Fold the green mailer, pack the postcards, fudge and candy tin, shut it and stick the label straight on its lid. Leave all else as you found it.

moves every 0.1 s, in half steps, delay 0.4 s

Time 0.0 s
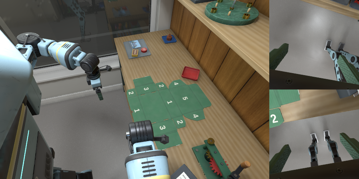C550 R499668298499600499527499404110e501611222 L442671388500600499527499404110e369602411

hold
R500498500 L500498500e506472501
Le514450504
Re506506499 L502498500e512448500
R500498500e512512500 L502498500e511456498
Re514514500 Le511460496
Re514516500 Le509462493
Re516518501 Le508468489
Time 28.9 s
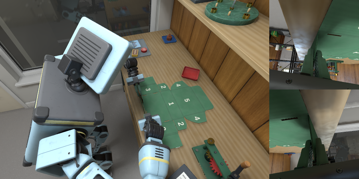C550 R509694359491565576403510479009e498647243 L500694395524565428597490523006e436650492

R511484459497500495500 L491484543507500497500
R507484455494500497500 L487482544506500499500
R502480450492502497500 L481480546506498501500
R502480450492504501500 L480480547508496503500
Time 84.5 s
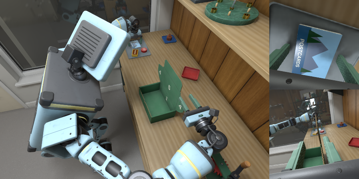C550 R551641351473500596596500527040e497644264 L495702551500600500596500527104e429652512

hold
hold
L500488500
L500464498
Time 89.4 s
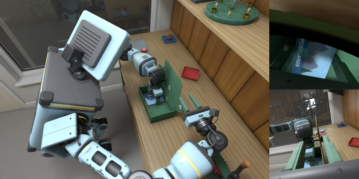C550 R551641351473500596596500527040e497644264 L524702394500600500526500404080e479651457

hold
hold
hold
L500476498
L500434498
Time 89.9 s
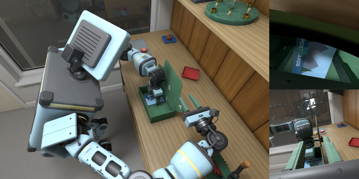C550 R551641351473500596596500527040e497644264 L524702394500600500527500404093e479651457

L499408504
L495406515500496500500
L488422539500490500500
L479442570500482500500
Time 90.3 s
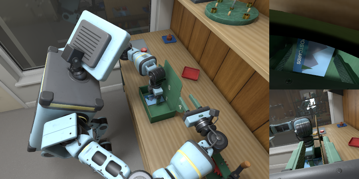C550 R551641351473500596596500527040e497644264 L524698394500600500527500404093e479650457

L470464600500474500500
L462480626500468502500e446490609
L457492641500464502500
L457496643500462502500
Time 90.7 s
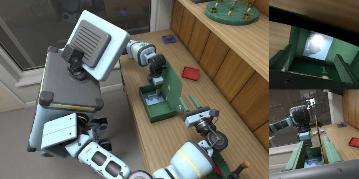C550 R551641351473500596596500527040e497644264 L522680400500600500531500405093e477640460

L459500645502460500500
L461500646502458500500
L462502646500458502500
L464506646500458502500e408508568
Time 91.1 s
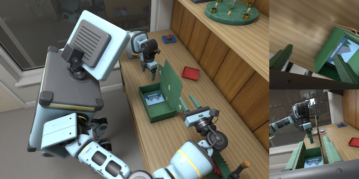C550 R551641351473500596596500527040e497644264 L514676427500600500554499416093e466638481

L466508647502456500500e410506556
L468510647502456500500e418508546
L471518645500456502500e423514536
L471524641500458500500e435514528
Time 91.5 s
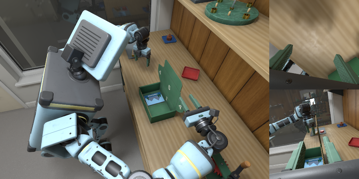C550 R551641351473500596596500527040e497644264 L505676459500600499577499436093e447641501

L472534635502460500500e438514522
L473544629502462500500
L480540600502472500500
L490522549
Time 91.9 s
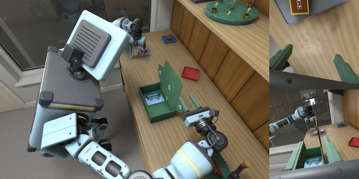C550 R551641351473500596596500527040e497644264 L499679490500600499594500465093e429643512

hold
L501498496500500500500
L500498498
hold
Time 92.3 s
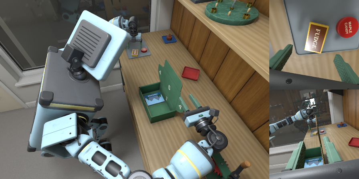C550 R551641351473500596596500527040e497644264 L494687514500600500599500488093e418647515

L502508502500500500483
L505526509
L504538515
L503542517
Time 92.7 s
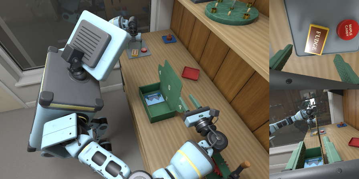C550 R551641351473500596596500527040e497644264 L494687514500600500599500488093e418647515

L502536512
L501534506
L502530502
L500530500
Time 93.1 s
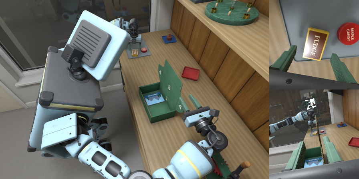C550 R551641351473500596596500527040e497644264 L494693516500600500599500488076e418648515

L500522498
hold
hold
hold
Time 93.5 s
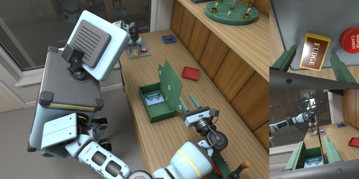C550 R551641351473500596596500527040e497644264 L495700518500600499599500488076e418651516

L500500502502500500471
hold
L500500500
hold
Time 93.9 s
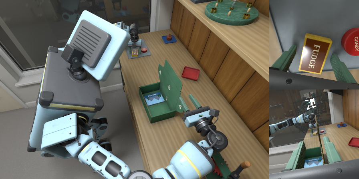C550 R551641351473500596596500527040e497644264 L495702517500600499599500488076e418652516

L500486498
L500464498
R500500500 L502448490498504498500
L504442476498508500500
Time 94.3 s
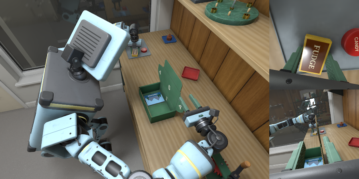C550 R551641351473500596596500527040e497644264 L495702518500600500599500488049e418652516

L509442457500512500500
L515444433500518500500
L516448413500524500500e530478491
L518454400500528500500e536476488
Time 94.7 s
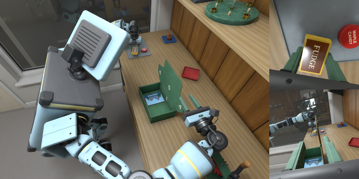C550 R551641351473500596596500527040e497644264 L495694516500600500599500486049e418650516

L519464392500530500500e545480483
L520472386500532500500e554484478
L523478380500534500500
L524486376498536502500
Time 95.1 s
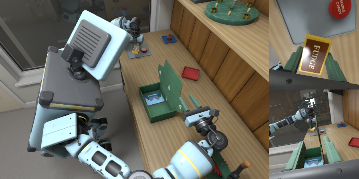C550 R551641351473500596596500527040e497644264 L498682501500600500596500472049e422646514

L524490376498536502500
L524494376500534500500
L526496379500532500500e571484451
L525498380498530500500
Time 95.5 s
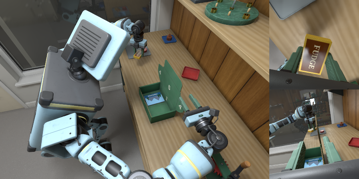C550 R551641351473500596596500527040e497644264 L502677476500600501586500449049e433642510

L527498385498526500500
L528500387498524500500
L530502391500522500500
L529504393500522498500
